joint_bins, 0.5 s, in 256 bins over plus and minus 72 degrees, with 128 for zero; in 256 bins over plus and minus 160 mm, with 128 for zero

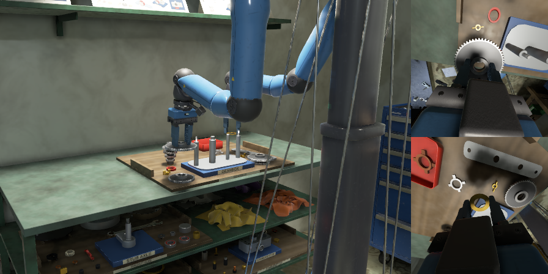R joints -10 21 73 0 -94 62, 561 -128 128, 0 0 -100, -79 -62 0, 43. L joints 0 -6 111 0 -100 0, 419 216 153, 10 0 -99, 0 -100 0, 42. Torso joints 827. Base. Camera -764 936 483, 80 -56 -22, -57 -82 1

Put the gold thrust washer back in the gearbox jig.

128 128 129 128 127 128 91 128 128 129 128 127 128 86 128 128 128 128
